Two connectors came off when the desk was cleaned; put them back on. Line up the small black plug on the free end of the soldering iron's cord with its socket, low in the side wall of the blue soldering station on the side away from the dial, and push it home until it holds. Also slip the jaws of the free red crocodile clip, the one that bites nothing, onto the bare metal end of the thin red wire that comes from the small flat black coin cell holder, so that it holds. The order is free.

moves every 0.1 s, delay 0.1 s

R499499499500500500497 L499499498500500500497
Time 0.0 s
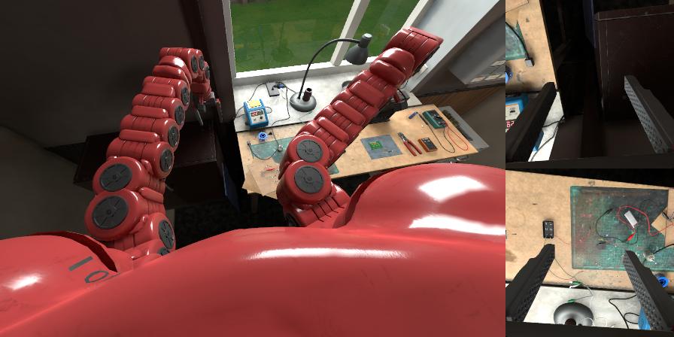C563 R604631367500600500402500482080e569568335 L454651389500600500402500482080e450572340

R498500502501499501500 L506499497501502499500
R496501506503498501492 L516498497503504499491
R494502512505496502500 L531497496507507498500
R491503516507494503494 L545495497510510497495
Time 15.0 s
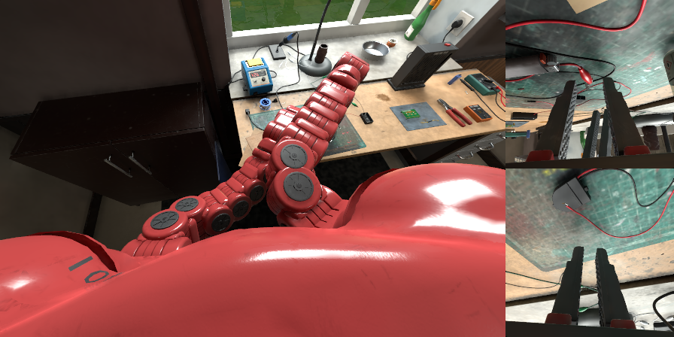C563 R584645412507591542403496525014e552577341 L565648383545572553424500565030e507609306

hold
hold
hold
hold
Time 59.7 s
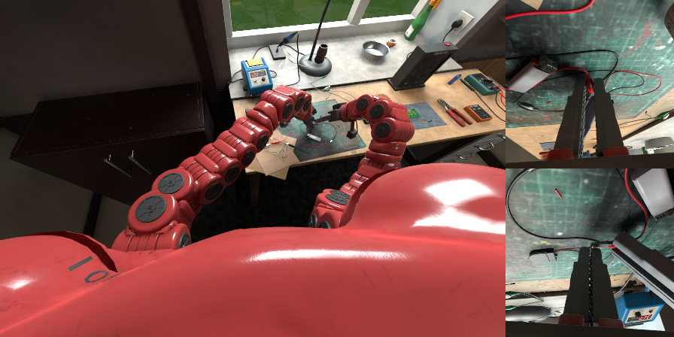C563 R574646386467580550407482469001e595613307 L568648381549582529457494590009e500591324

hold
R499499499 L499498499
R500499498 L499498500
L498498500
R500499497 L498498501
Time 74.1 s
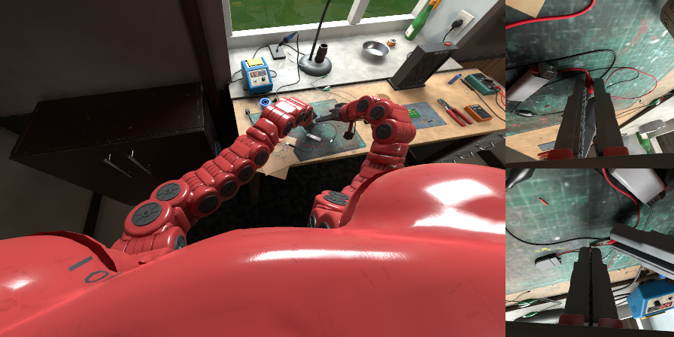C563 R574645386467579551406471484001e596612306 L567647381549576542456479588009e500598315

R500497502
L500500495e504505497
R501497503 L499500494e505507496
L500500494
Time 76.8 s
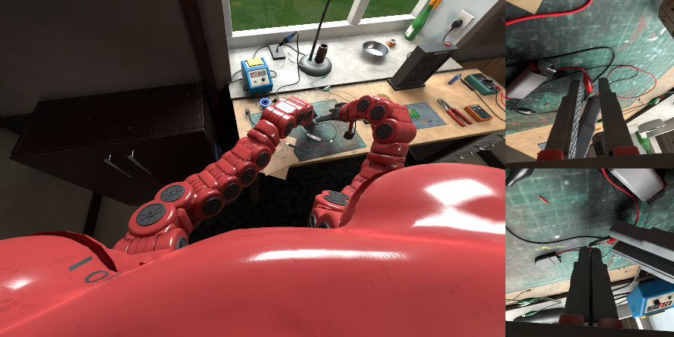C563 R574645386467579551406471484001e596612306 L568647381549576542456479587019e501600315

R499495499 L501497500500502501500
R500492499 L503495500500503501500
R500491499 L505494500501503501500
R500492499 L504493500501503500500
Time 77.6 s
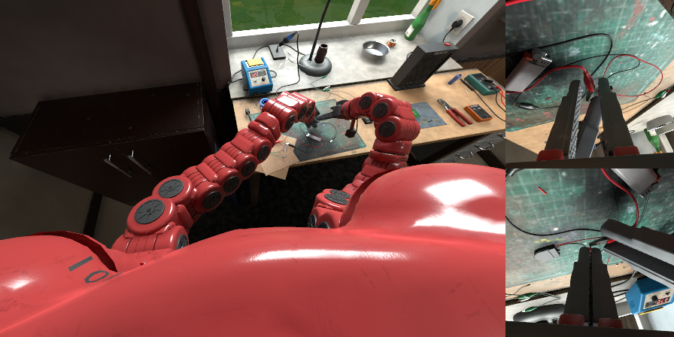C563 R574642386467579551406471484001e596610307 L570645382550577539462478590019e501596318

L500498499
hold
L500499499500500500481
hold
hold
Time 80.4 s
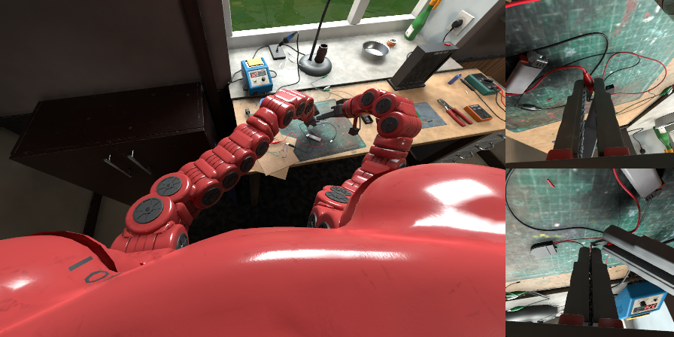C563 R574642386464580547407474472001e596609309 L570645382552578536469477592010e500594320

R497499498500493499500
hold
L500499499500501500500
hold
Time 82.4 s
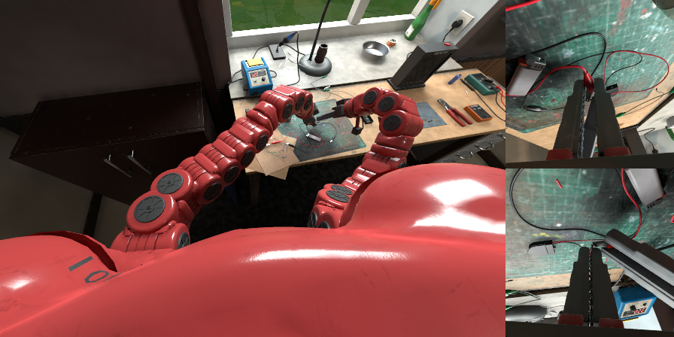C563 R574642385461580545409476465001e597609311 L570645382553579532476478595010e500591324

R500500493
hold
hold
hold
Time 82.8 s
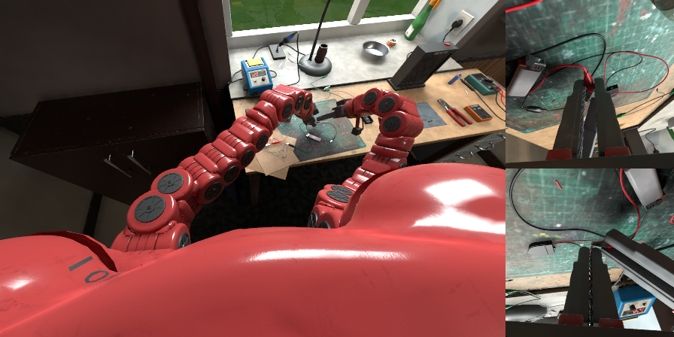C563 R574642385461580546409476465001e597609310 L570645382553579531476479595010e500591324

R500500495 L497496506
R499500497 L497496505
R499500498 L498497504
R499499499 L498497502
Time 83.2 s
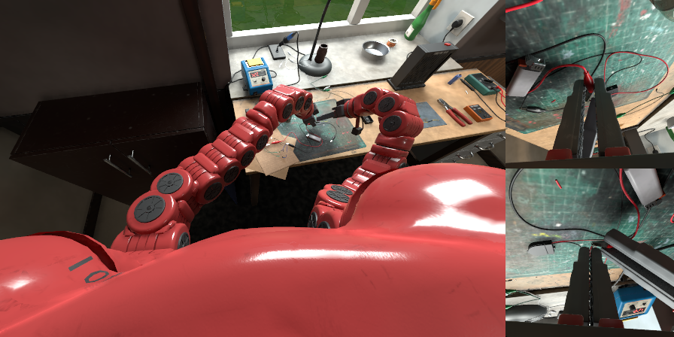C563 R574642385461580545410476465001e597609310 L569645382552579532475478594010e500591324

R499499499 L499497500
R498498500 L499497499
hold
hold
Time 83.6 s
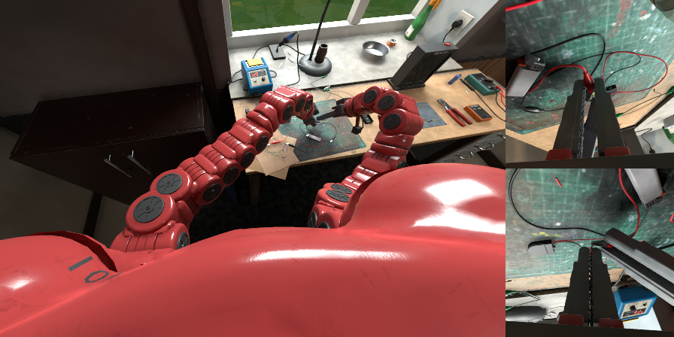C563 R574642386461581544410475465001e596609312 L569645382552579534474477594010e500592323

hold
R499499499500500500511
hold
hold
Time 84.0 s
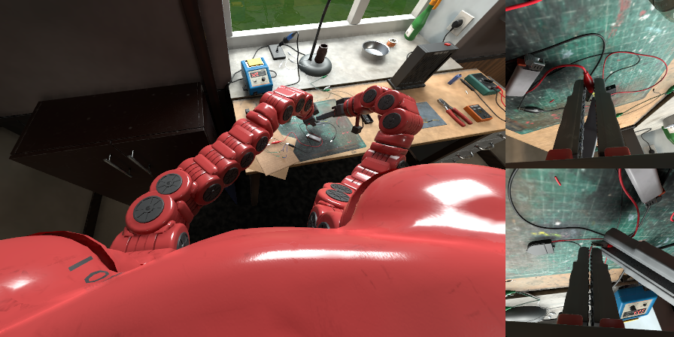C563 R574642386461581544410475465009e596608312 L570645382552579534474477594010e500592323

hold
hold
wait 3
R500498499500506501500
R500498500501512502500
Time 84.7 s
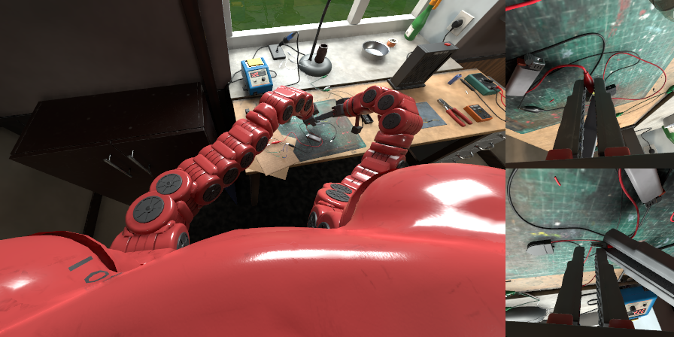C563 R574642386461581544409475465012e596609312 L569645382552579534474477594010e500592323

R500498499501516503500
R500499498501515503500e500502483
R501499498501510502500
hold
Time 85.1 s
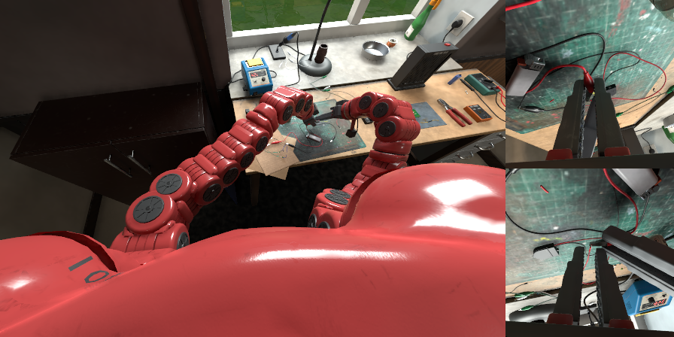C563 R574642386468579552405472484012e596610306 L570645382552579534474477594010e499592323

hold
R499499499500500501488
hold
R499499499500500500500
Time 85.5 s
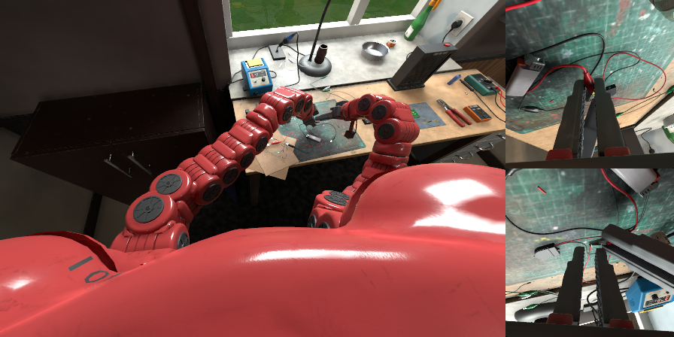C563 R574643386468579553405472484012e596610305 L569645382552579534474477594010e499592323

hold
R499498499
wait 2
L500499498
R499498500
L500499497
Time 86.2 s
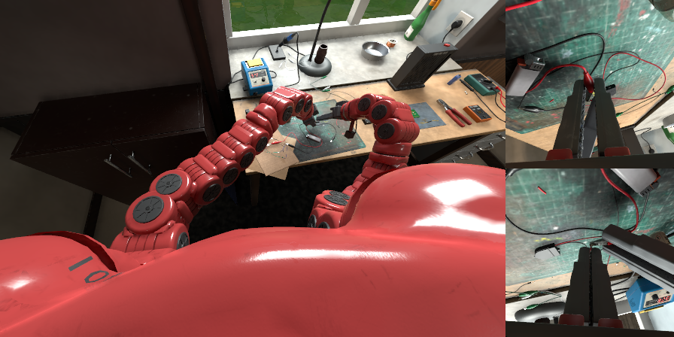C563 R574643386468579553405472485001e596610305 L569645382552579534474477594010e499592323

hold
R499498500
hold
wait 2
R499499499 L500499498500501500510
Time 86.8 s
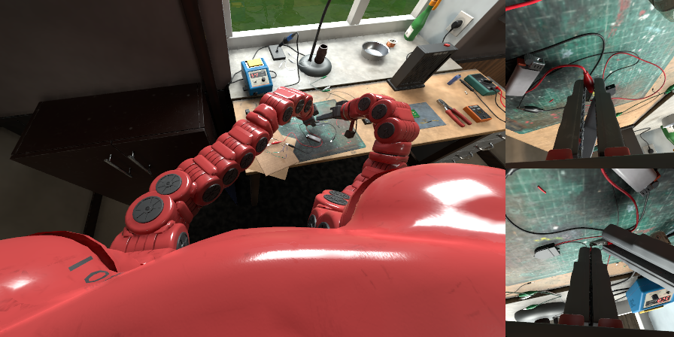C563 R574642386468579552405472484001e596610306 L569645382552578534473477594010e499592322

hold
hold
hold
R500498498 L498498499
L497495498
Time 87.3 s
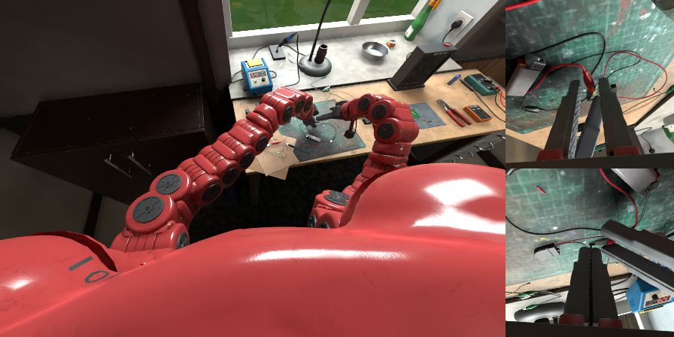C563 R574643386468579553405472484001e596610306 L570645382552578534474477594020e500592323

L495491496
L492485494
R499499499 L488480493
R499503499 L481477496499498499500
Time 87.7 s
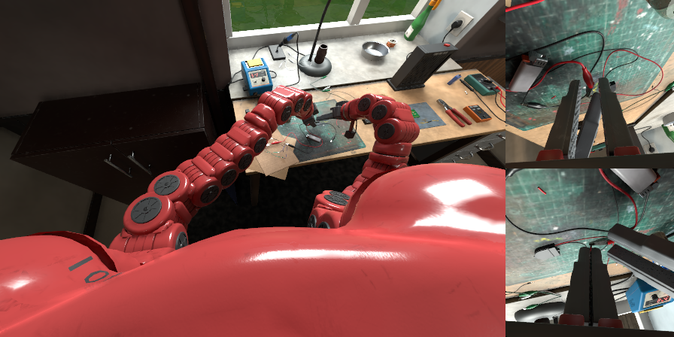C563 R574643386468579553405472484001e596610305 L567642381552578534474477594020e497592321

R499507499 L474476500497497499500
R500510499 L463477507494495500500
R500510499 L454478514492493500500
R499508499 L448481516491492500500
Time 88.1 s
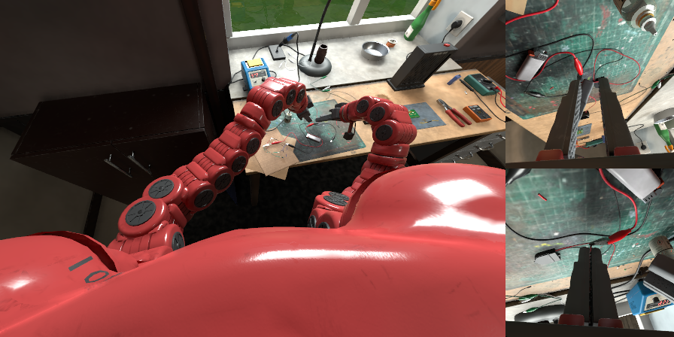C563 R575646386468579553405472484001e596613305 L557633382551580533469482593020e491590322

R499505500500500500511 L447482516491492499500
L445485514491492498500
L444487511491491498500
R499499499 L443488510491491498500
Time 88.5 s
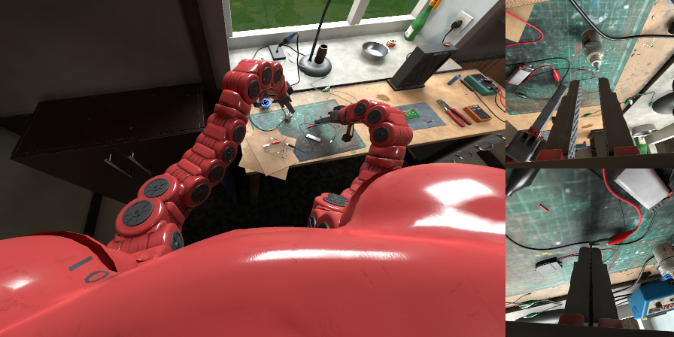C563 R575648386468579553405472484006e596614305 L540628388549582529460491591020e482588327

L443490509491492498500e454484515
L442492506491492497500e446480512
R499497499 L441493504491492497500e445478508
R500495497 L441494500491492496500e447483504
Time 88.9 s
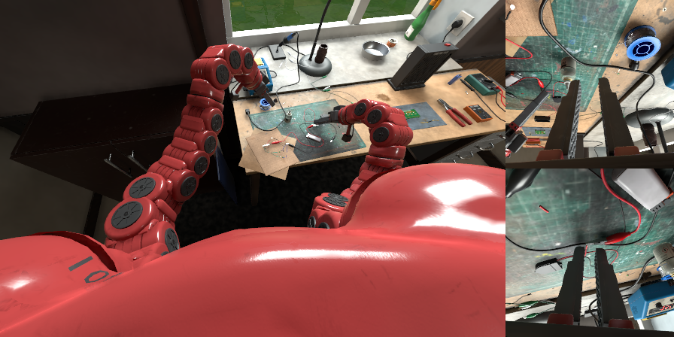C563 R575648386468579553405472484012e596614305 L518624392549584525450503586020e466583331

R501494496 L442494499491492496500e449482502
R502492495 L442495497492492495500e448484498
R503489494 L443495495492493495500e449484498
R504487492 L443495492493493495500
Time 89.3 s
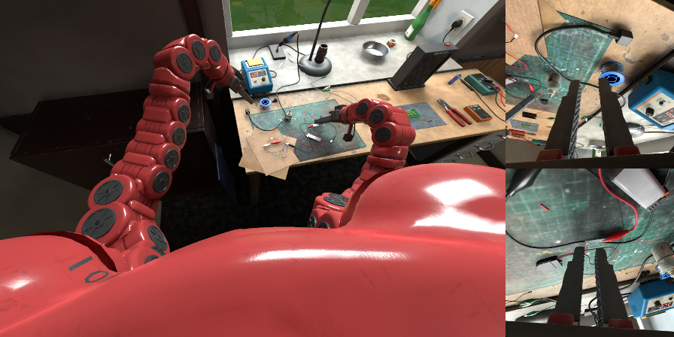C563 R575646385468579553405472484012e596613304 L497623392551584521441515579020e447577331

R504488492 L443494490493493494500e452491492
R503490494 L444495488493493494500e451486489
R502492495 L445495487493494494500
R501495496 L455495489495495495500
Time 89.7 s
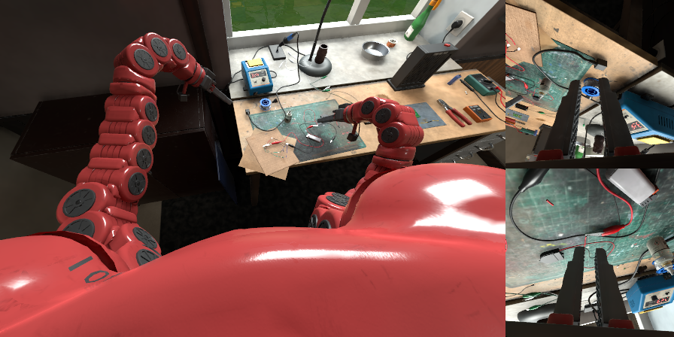C563 R577642383468579553405472484012e599611302 L475622389555582519436527572020e428574328

L467496491496496496500e474488492
Re501502502 L482497494e484483495
hold
hold
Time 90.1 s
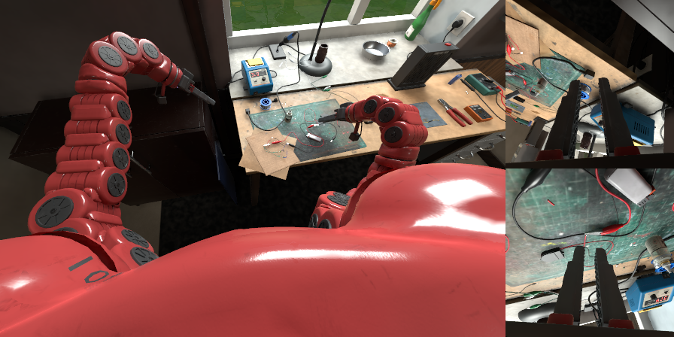C563 R577640382468579553405472484012e600610302 L461619386558580517433534566020e417569325

hold
hold
hold
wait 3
R495489503500500500507
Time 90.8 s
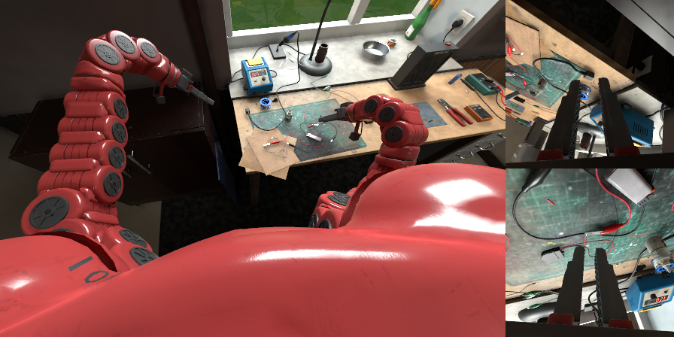C563 R577640382468579553405472484012e599610302 L461619386558580517433534566020e417569325

R489480507500500500517e495485511
R478471515499500500500 L500499499
R469469520498499500500
R460477524494498501500
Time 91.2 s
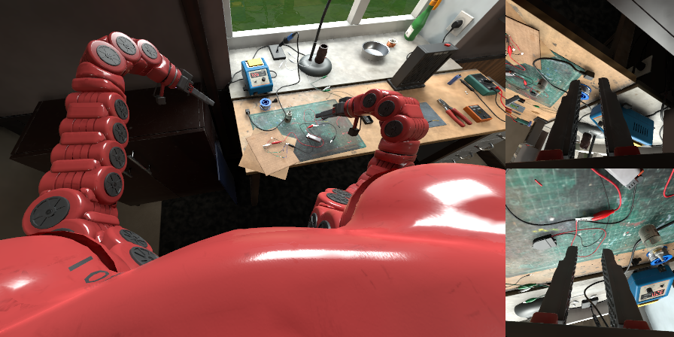C563 R572634386468579552405471485029e595604310 L461620386558580517433534566020e417570325

R455488526492497501500e459480548
R450494528490497501500e449481549 L500499499
R450497527490497501500
R449497526490497501500
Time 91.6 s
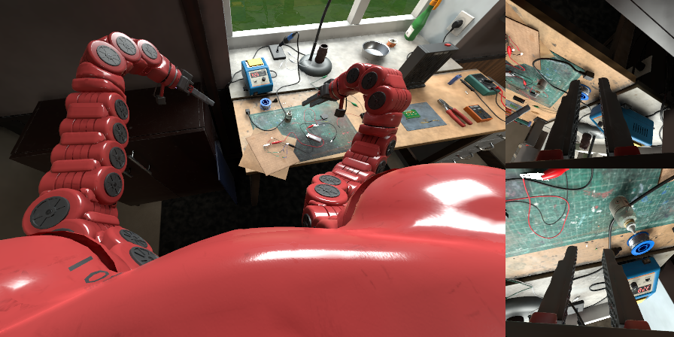C563 R555629397464583542407468484029e579596328 L461620386558580517433534566020e417569324

R449498525490497501500
R446501519488497501500e438476540
R444504512487496501500e439474536
R442508504486495501500
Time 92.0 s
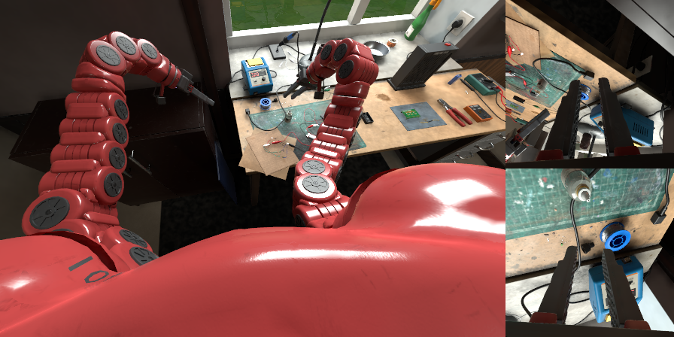C563 R538629405460587529408463485029e563590341 L461620386558580517433534566020e417569324

R444510500486495501500
R450510497487496501500e456471522
R455509496489497501500e463470518
R460512494492497500500e469472513 Le500501501
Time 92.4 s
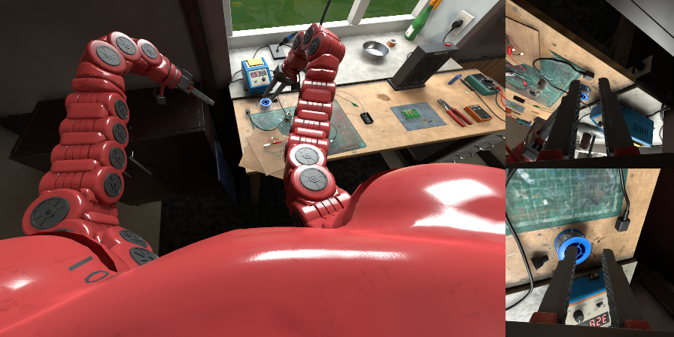C563 R517633406457590510410458486029e544580351 L461620386558580517433534566020e417569324

R467517494
R473518494
R479517494e480502496
R487511496e486495498
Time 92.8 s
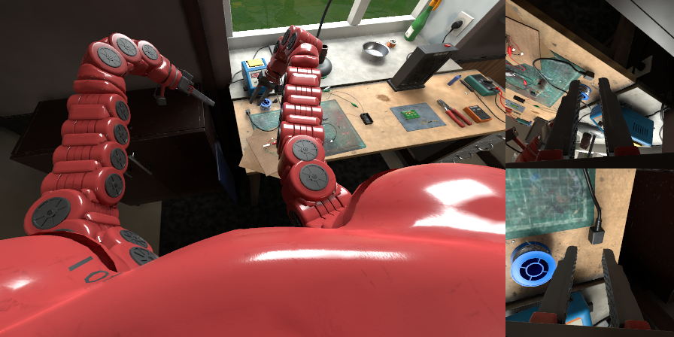C563 R502640404457590501411457487029e532577353 L461621386558580517433534566020e417570324

R493504497
hold
hold
hold
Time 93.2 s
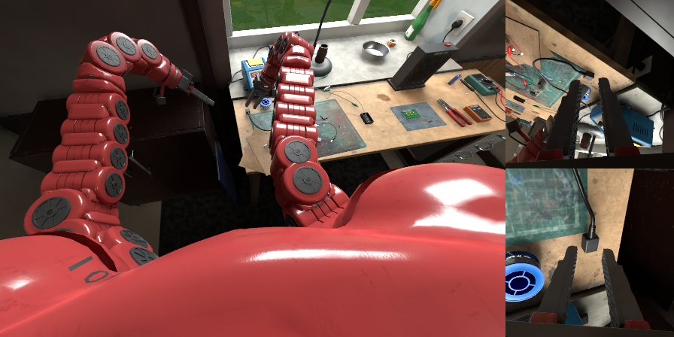C563 R500642404457590502410457487029e530575353 L461620386558580517433534566020e417570324

R497504498
R494509498
R493512498
R495511498
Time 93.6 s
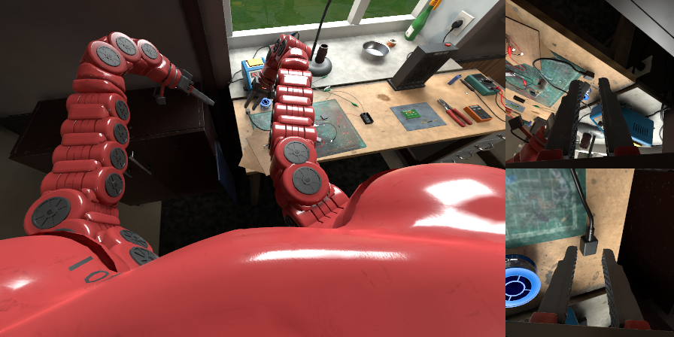C563 R498645404457590502411457487029e528576353 L461620386558580517433534566020e417570324

R496509499
R497506499
R498503498
R500501498
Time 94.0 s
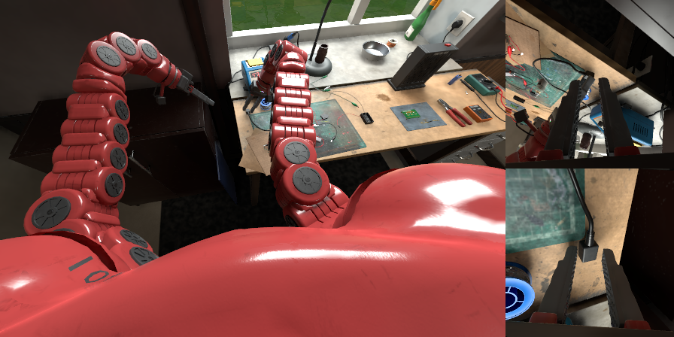C563 R496648404457590502410457487029e528578353 L461620386558580517433534566020e417570324

R500500498
hold
hold
R500500498500500500472
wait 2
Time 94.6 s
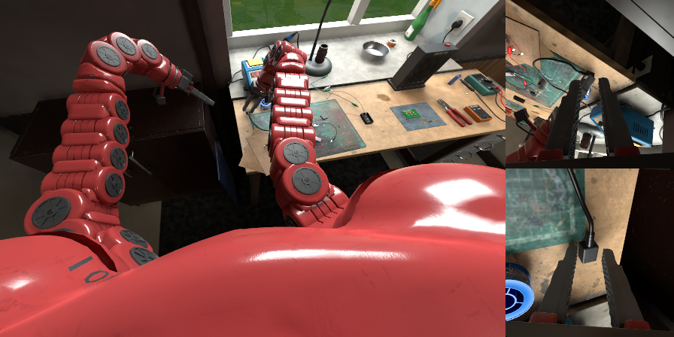C563 R496648404457590502410458487025e527578353 L461620386558580517433534566020e417570324

hold
hold
R501501498
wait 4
R501501498499500500510
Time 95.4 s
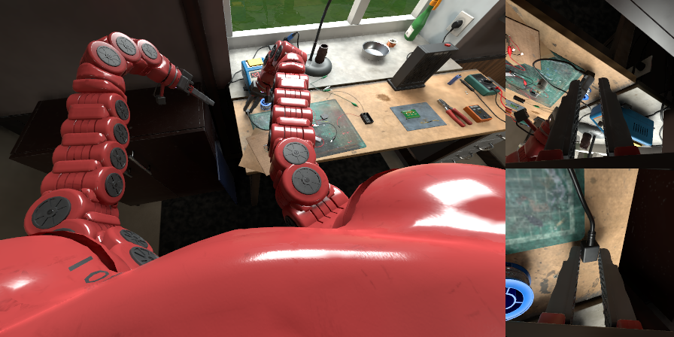C563 R496648404457590502411457487020e527578353 L461620386558580517433534566020e417570325

R501501498499500500507
hold
hold
hold
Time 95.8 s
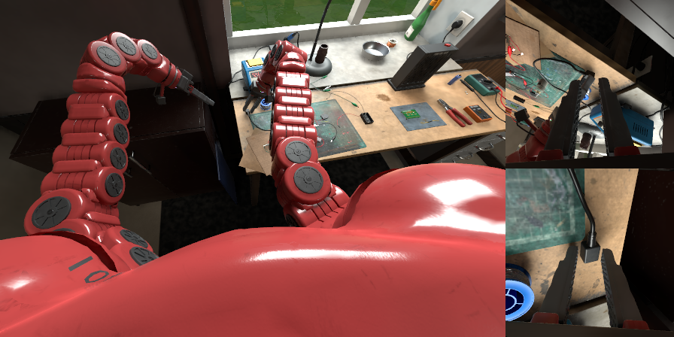C563 R496648404457590501411457487027e528578354 L461620386558580517433534566020e417570325

R500500499
hold
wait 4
R499501498
hold
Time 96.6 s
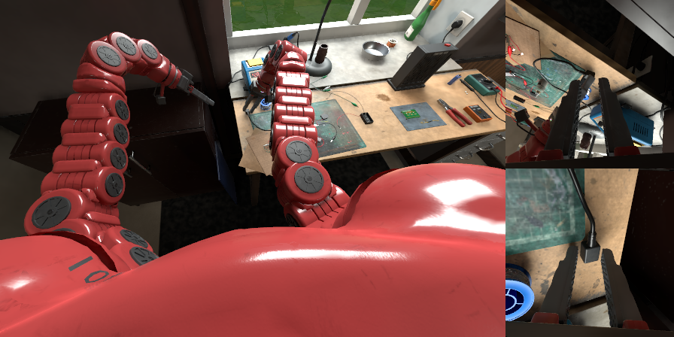C563 R496648404457590501410457487027e528578354 L461620386558580517433534566020e417570325

hold
hold
R499501498500500501473
hold
hold
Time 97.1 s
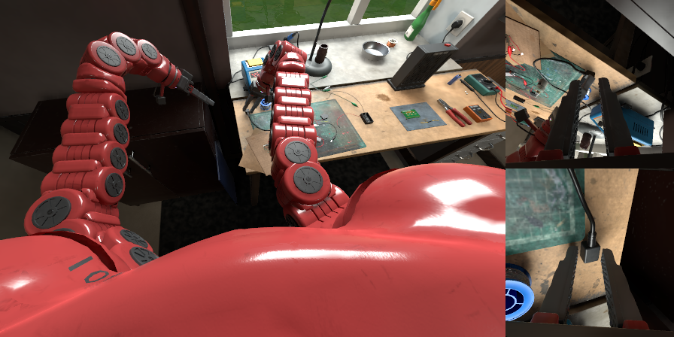C563 R496648404457590502411457487027e528578354 L461620386558580517433534566020e417570325

R499500499501500500500
hold
hold
hold
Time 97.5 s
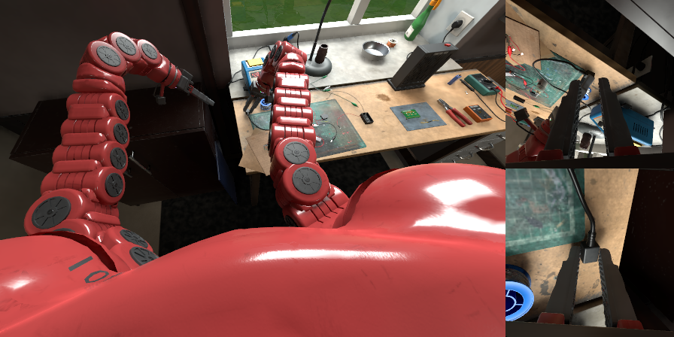C563 R496648404457590502411457487021e527578353 L461620386558580517433534566020e417570325

R500498499
R500496499
R500493499
R500490500
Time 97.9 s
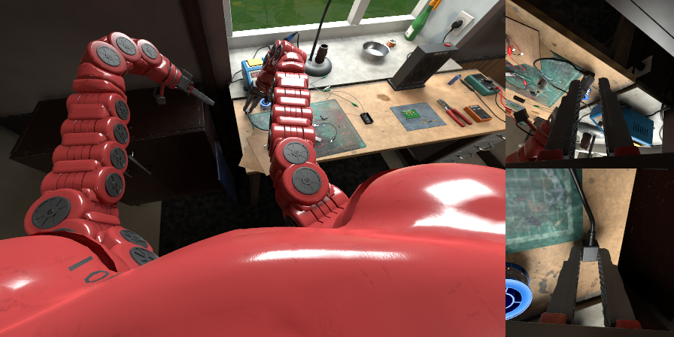C563 R496647404457590502411457487019e527577353 L461620386558580517433534566020e417570324

R499484504505500501500
R499481507509500502500
R498482507509500502500
R498486506507500501500
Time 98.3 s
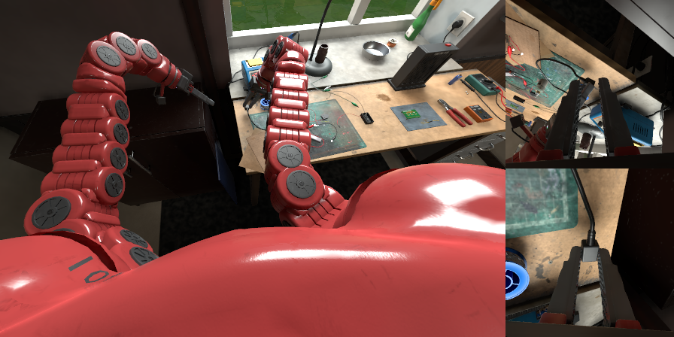C563 R495642406455589509411457484019e526576350 L461620386558580517433534566020e418570324

R500492504
hold
hold
hold
hold
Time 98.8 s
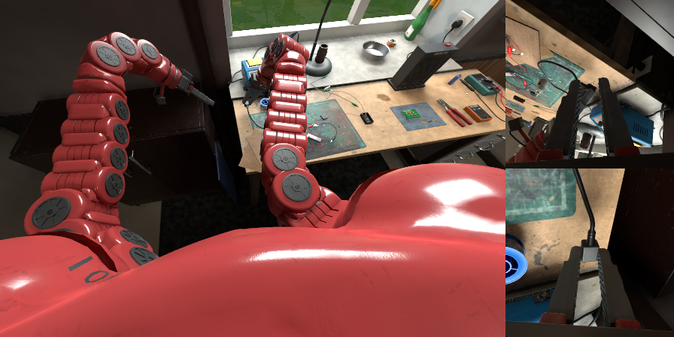C563 R495640407455588512411457482019e525576349 L461620386558580517433534566020e417570324

hold
hold
R501499498
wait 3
R500499500501503500500 L502500500503501502500
R500498501500506500500 L503501501507502504500
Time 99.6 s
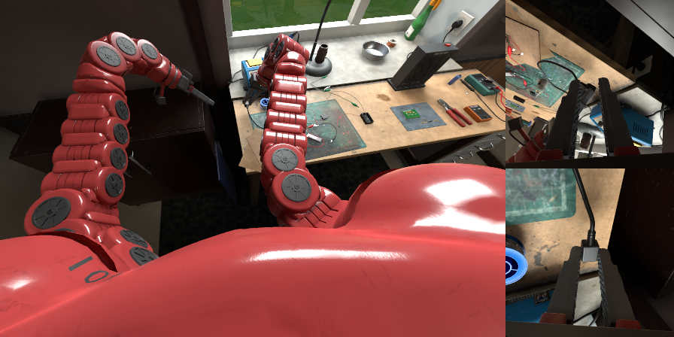C563 R495640407455588513411457483019e525577348 L462620386558580518433533567020e418570324

R499497501500508500500 L505503502512503507500
R499497501500509500500 L506504503514503508500
R499498501500509499500 L506504502512503507500
R500498501500508499500 L504502501510502505500
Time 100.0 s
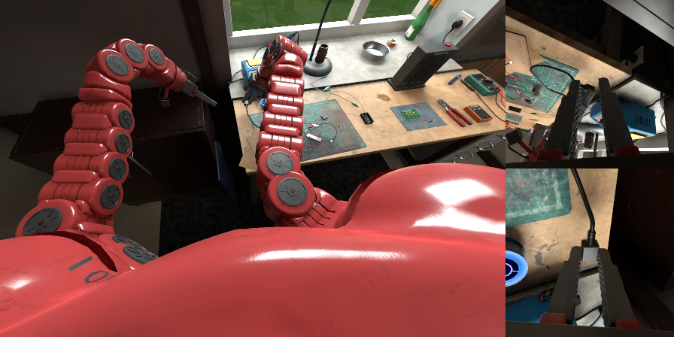C563 R495639408456588517410457492019e523576347 L463621387552581527434518573020e420572320

R499498501500506499500e496500500 L508498502509504505500e515521496
R500497501500506500500 L508497502509504505500e527536500
R500498501500507500500 L505500503508502505500e540545503
R499498502500509500500 L502505503510501506500e549543501
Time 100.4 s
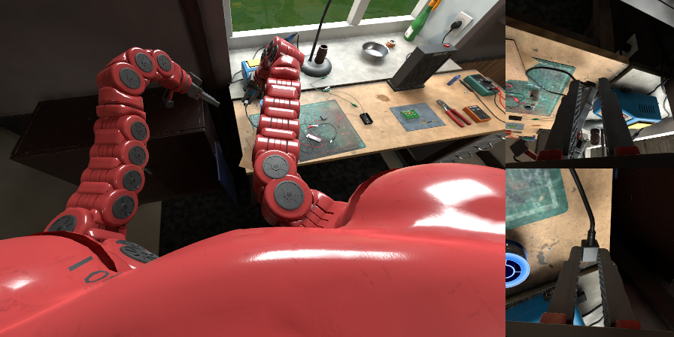C563 R495639409459589521409458501019e521577345 L466621389547580536437503577020e429583317

R498496503500511499500 L503507502512501507500e559537499
R498496503500513499500 L506506502514503509500e562529496
R499496503500514499500 L508507502515503510500e559523495
R499497502500514499500 L509507503516504511500e552521494
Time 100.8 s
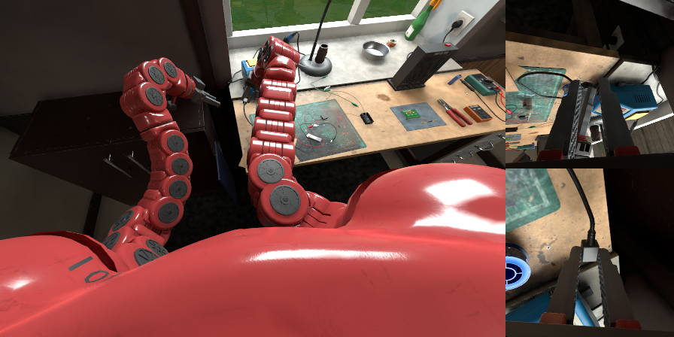C563 R494638411464589527410459516019e517576342 L467623390541577549440483578020e451595316

R498496503500514499500 L509506503516504511500
R499496503500514499500 L508505504516504511500
R499496503500514499500 L509503504517504511500
R498496503500514499500 L509503504517504511500
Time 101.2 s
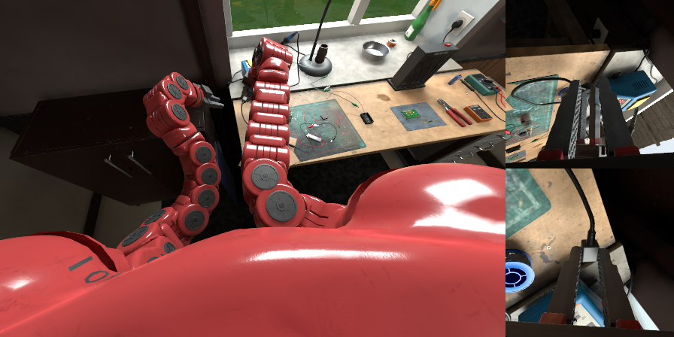C563 R493637412469590532413460530019e513575340 L469625391536571561446462575020e464600313

R498496503499515498500 L509502504517504511500
R498496503499514499500e490499501 L509502504517504511500e516534488
R499496503500514499500e488500498 L509502504517504511500
R499496503500514499500 L509501504518504511500
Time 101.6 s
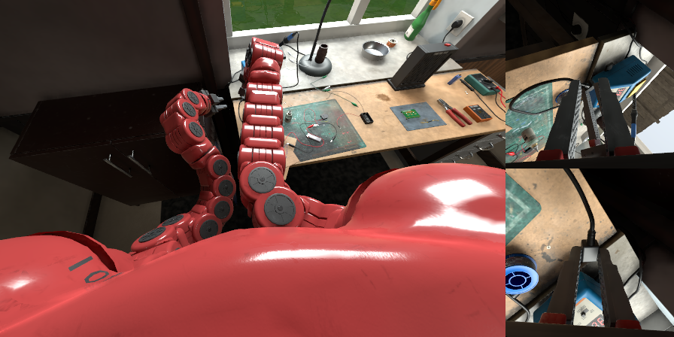C563 R493636414477591536420462546019e509575339 L472626393530560574457440567020e473608307

R499496502500515499500 L509501503518504510500
R499496502500514499500 L509501502517504510500
R498496502500514499500 L509501503517504510503
R498495503500514499500 L509501504517504510500
